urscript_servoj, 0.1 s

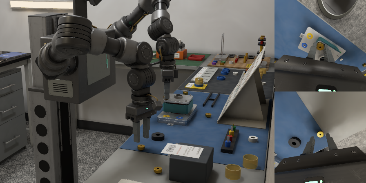R joints 125 44 -128 119 -67 15 -2, 462 -331 50, 0 0 -100, -31 -95 0, 39. L joints 136 -5 -129 109 -37 31 -135, 441 15 101, 0 0 -100, -37 93 0, 25. Torso joints 579. Base. Camera 908 -1486 566, -36 89 -28, 93 37 0
servoj([2.1802, 0.7670, -2.2403, 2.0787, -1.1780, 0.2641, -0.0346]) # right
rq_move(165) # right
servoj([2.3747, -0.0820, -2.2428, 1.9061, -0.6388, 0.5497, -2.3592]) # left
rq_move(198) # left
set_torso([0.579])
set_base([0.000, 0.000, 0.0000])

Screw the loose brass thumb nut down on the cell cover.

servoj([2.1800, 0.7658, -2.2401, 2.0786, -1.1781, 0.2643, -0.0335]) # right
servoj([2.3896, -0.0897, -2.2631, 1.9139, -0.6118, 0.5469, -2.5774]) # left
rq_move(209) # left
set_base([0.000, 0.000, -0.0004])
